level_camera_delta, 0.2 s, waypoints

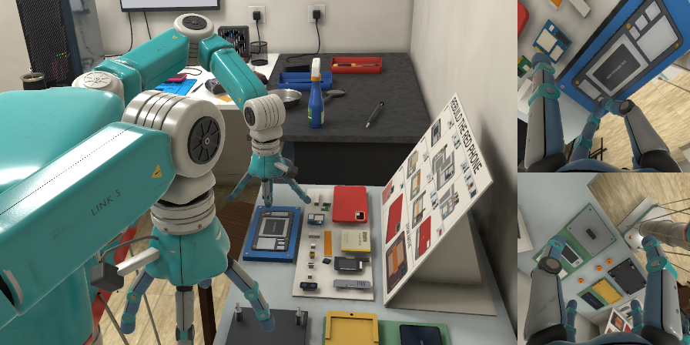R -84 401 456, 0 100 0, 2 0 100, 126, tips 0 -73 123, 72 0 123, 0 72 123, -72 0 123. L -8 635 1115, 0 100 0, -14 0 -99, 0, tips 0 6 123, 88 0 115, 0 -6 124, -88 0 115. Base. Camera 687, -2 45 89, 100 5 0

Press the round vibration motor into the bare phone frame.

R501501499 L496510512500500500500t500496498i502500499m500506497r498500499
